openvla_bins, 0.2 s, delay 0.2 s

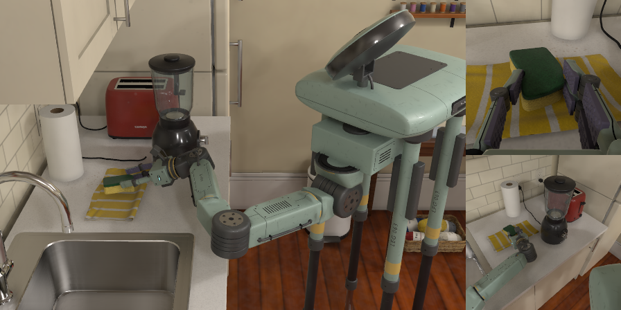R -320 74 1849, -91 22 34, 21 -47 86, 49. Camera 1017, 0 -88 -48

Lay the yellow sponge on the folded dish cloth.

129 135 131 129 127 130 103
